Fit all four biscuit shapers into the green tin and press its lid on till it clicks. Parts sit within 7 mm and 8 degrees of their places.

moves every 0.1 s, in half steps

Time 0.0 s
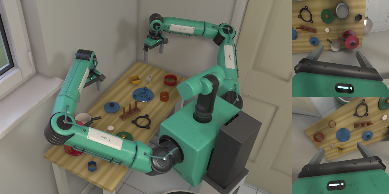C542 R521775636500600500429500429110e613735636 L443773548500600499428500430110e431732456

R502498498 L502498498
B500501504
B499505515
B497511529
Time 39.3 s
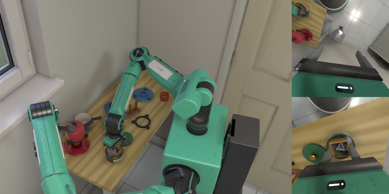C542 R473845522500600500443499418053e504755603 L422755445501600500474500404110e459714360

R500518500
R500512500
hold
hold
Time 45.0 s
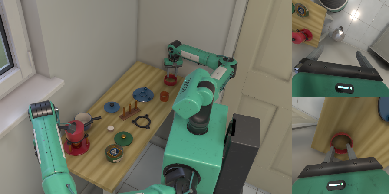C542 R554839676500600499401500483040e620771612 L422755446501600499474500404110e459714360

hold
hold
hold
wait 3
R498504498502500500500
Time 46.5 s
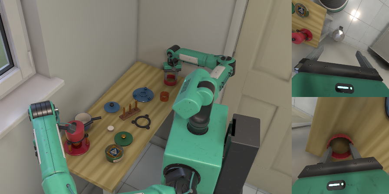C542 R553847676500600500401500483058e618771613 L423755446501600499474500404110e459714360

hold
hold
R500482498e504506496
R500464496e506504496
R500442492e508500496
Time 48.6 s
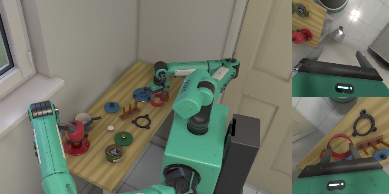C542 R528828602499600501413500450058e621770611 L423755446501600499474500404110e459714360

R454502402498486500500e418474546
R450502404498486500500
R446502406498486500500
R444504406498486500500
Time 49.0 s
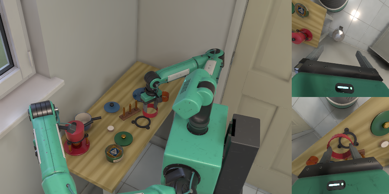C542 R517828581500600501419500441058e600763622 L423755446501600499474500404110e459714360

R442504408500486502500
R442504410500486502500e349454521
R440504413498486500500e342458507
R436504415498486500500e339462491
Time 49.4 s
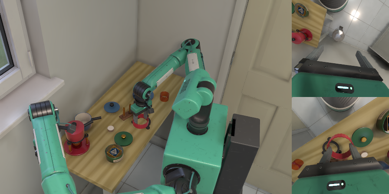C542 R504830562500600501426501433058e566753627 L422755446501600499474500404110e459714360

R434506415498486502500e343472475
R434506415498486502500e352476466
R436506415498486500500
R434506417500486500500
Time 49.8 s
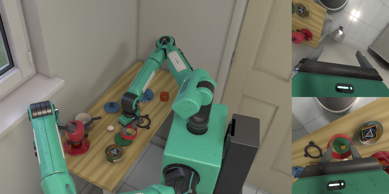C542 R489831543500600500434500425058e533748620 L422755446501600499474500404110e459714360

R434506419500486502500
R441506425498488502500
R451504434498490502500e420496446
R464502454500492502500e444496460
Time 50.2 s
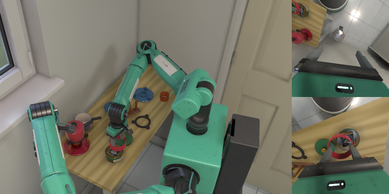C542 R476833526500600500441500419058e510747607 L422755445501600499474500404110e459714360

R477500471e467502475
R487500483498498500500
R494500490
R498500496500498500500
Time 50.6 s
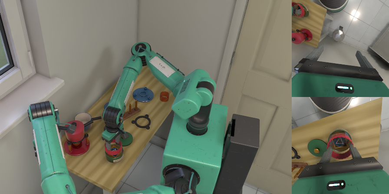C542 R472834522500600500443500418058e505748603 L422755445501600500474500404110e459714360

hold
hold
hold
hold
hold
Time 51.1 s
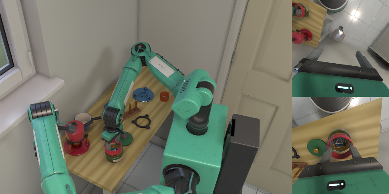C542 R472834522500600500444500417058e505748603 L422755445501600500474500404110e459714360

R504498502
R504500504
hold
hold
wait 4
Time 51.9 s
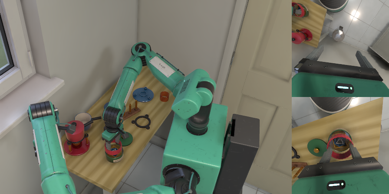C542 R472834522500600500444500417058e505748603 L422755445501600500474500404110e459714360

R506504498
R510508496
R508510496
R504512498
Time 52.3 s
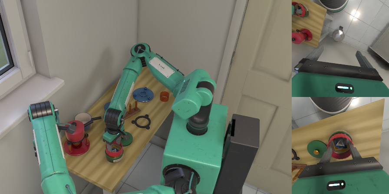C542 R473836521500600500444500417058e505749603 L422755445501600500474500404110e459714360

R502514500
R502516500
R502520500
R502524500
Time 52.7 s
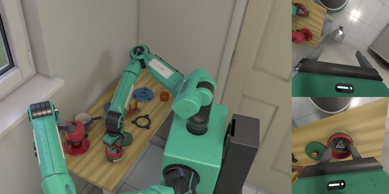C542 R473840521500600500444500417058e504752603 L422755445501600500474500404110e459714360

R502526500
R504528500
R502522502
R502512502
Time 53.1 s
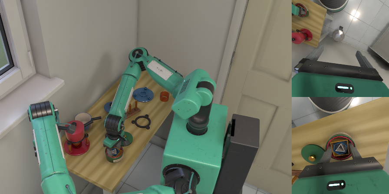C542 R473846522500600500444500417058e503755602 L422755445501600500474500404110e459714360

R502504500
hold
hold
R502498500500500500497
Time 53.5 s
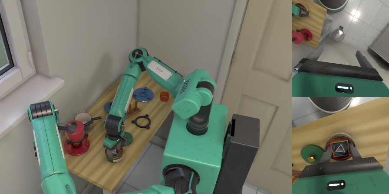C542 R473846521500600500444500417056e503756602 L422755445501600500474500404110e459714360

hold
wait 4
R502494500
R502486500
R502478500
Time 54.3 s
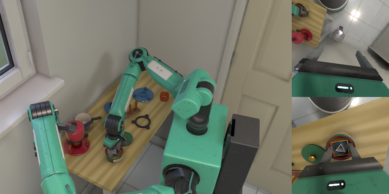C542 R473845521500600500444500417055e503755602 L422755445501600500474500404110e459714360

R502470502e504478502
R504458510
R509454522500500500491
R520472549
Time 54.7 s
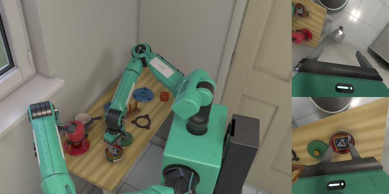C542 R474837524500600500444500417051e507749605 L422755445501600500474500404110e459714360

R529496575500502500500
R534508583
R532512581e580506545
R525510565500500498500e563502531
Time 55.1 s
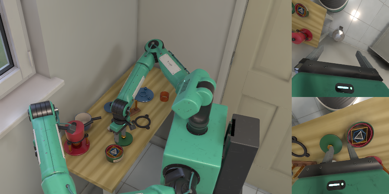C542 R480838541499600500443499418046e525750616 L423755446501600500474500404110e459714360

R518506545e547506522
R513504529500502500500e533502515
R509502520e518498507
R505500512e508504502
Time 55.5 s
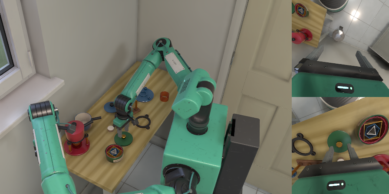C542 R483839549500600499442499418046e534750620 L422755446501600500474500404110e459714360

R504500506e504502502
Re500500500
hold
hold
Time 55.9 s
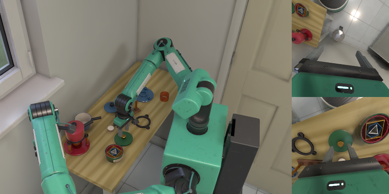C542 R483839550500600499442499418046e535751621 L422755446501600500474500404110e459714360

hold
hold
hold
R500498498
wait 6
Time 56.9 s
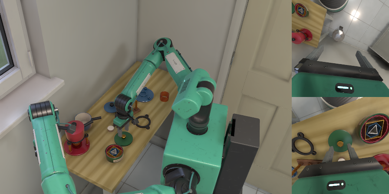C542 R483839549500600499442500418046e534751620 L422755446501600500474500404110e459714360

R502510500
R504524500
R504532498
R502536500502498500500
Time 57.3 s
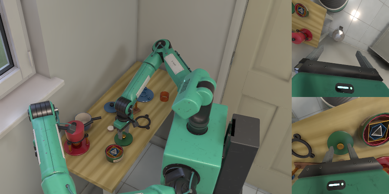C542 R483845549500600500442500418046e533753620 L422755446501600500474500404110e459714360

R502532500
R502524498
R502512498
R502504500
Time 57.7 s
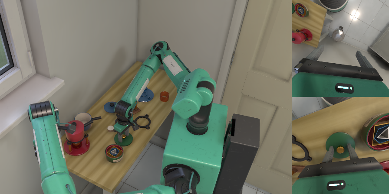C542 R483849549500600500443500418046e531756619 L422755446501600500474500404110e459714360

R502500500500500500466
hold
hold
hold
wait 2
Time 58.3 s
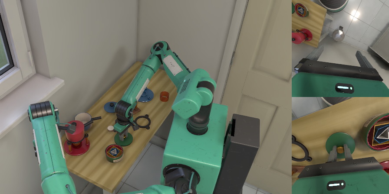C542 R483849549500600500443500418023e531756619 L422755445501600500474500404110e459714360

R500486500
R500470500
R500450494
R497434482e496470496
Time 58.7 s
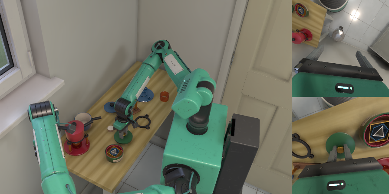C542 R483843549500600500443500418023e533753620 L422755446501600499474500404110e459714360

R486440457e463464484
R475454431500502500500
R468470417
R468482413498500500500
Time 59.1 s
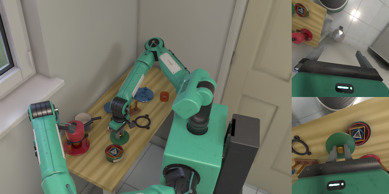C542 R478833536500600500442500418023e520747613 L422755445501600499474500404110e459714360

R477488427
R486490447e450492464
R488492464
R493494478
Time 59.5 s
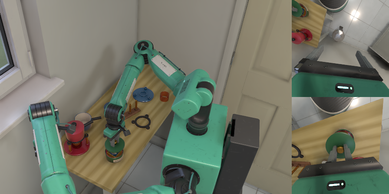C542 R474831523500600500442500418023e508746605 L422755445501600500474500404110e459714360

R497498488
R500498494
R500498496
hold
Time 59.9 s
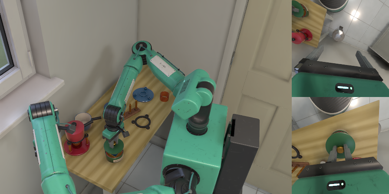C542 R473831521500600499442500418023e506746604 L422755445501600500474500404110e459714360

hold
hold
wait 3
R504508500
R506518500
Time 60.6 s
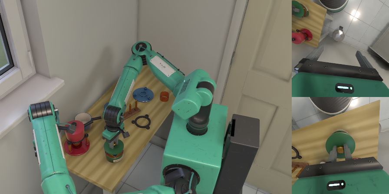C542 R473832521500600499442500418023e506747603 L422755445501600500474500404110e459714360

R504522500
R502522500500498502500
R504522500
R504520500
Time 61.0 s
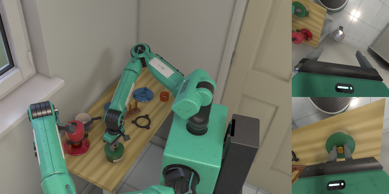C542 R473838521500600499443499418023e505750603 L422755445501600500474500404110e459714360

R502518500
R502516500
R502514500
R502514500
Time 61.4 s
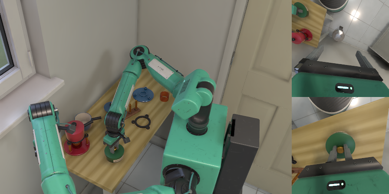C542 R473841521500600500443499418023e504752603 L422755445501600500474500404110e459714360

R502514500
R502520500
R502526500
R502532500e494512496
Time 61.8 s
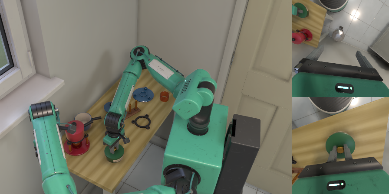C542 R473842521500600500443500418023e504753603 L423755445501600500474500404110e459714360

R502538500e494518496
R502540500e494526494
hold
hold
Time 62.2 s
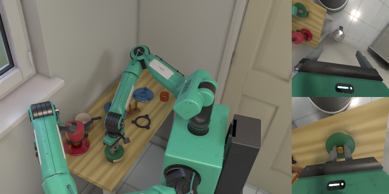C542 R473842521500600500443500418023e503752602 L423755445501600500474500404110e459714361

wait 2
R502532502
R502524502
R502512500
R502498500
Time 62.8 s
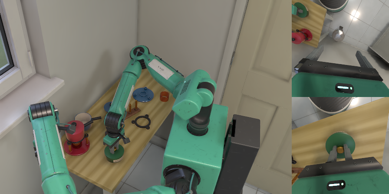C542 R473842521500600500443500418023e504752602 L422755445501600500474500404110e459714360

R502490500
R502482500
R504484500500500500500
hold
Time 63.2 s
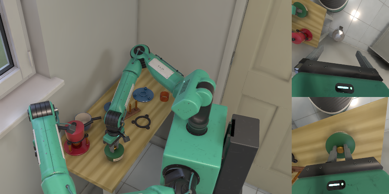C542 R473839521500600499443499418023e504751603 L422755445501600500474500404110e459714360

hold
hold
R502502500
R502506500
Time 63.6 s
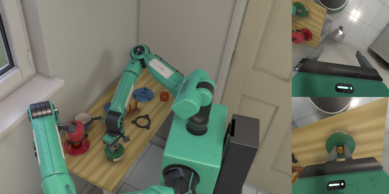C542 R473840521500600499443500418023e504751603 L422755445501600500474500404110e459714360

R502508500
R502508500500500500510
R502504500500500500506
R504498500
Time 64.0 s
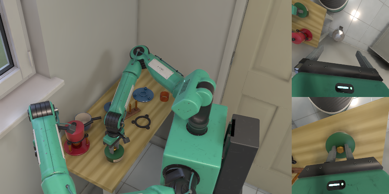C542 R473841521500600500443500418029e504752603 L422755445501600500474500404110e459714360

R504486500
R502470500500500500540
R500446500500500500540e506466500
R502428500500500500538
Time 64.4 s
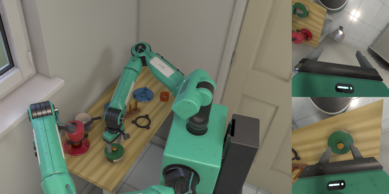C542 R473833522500600500443500418074e505748603 L422755445501600500474500404110e459714360

R502418500
R502422500
R502440500
R502462500
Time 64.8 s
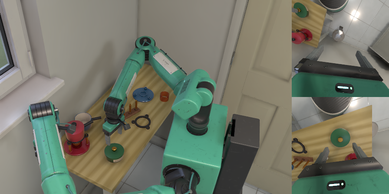C542 R473818521500600499443500418080e509740605 L422755445501600500474500404110e459714360

R500482500
hold
R502498500
hold
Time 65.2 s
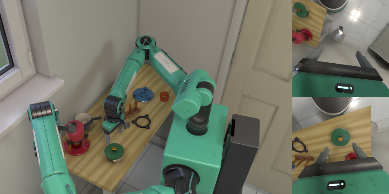C542 R473816522500600500443500418080e509739605 L422755445501600500474500404110e459714360

hold
hold
hold
hold
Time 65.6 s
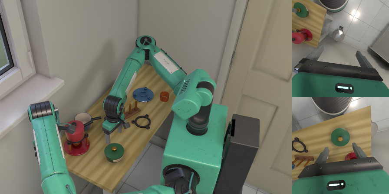C542 R473816522500600500443500418080e509739605 L422755445501600500474500404110e459714360

hold
hold
hold
hold
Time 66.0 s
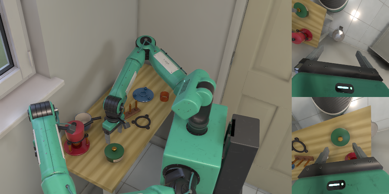C542 R473816522500600500443500418080e509739605 L422755445501600500474500404110e459714360

done
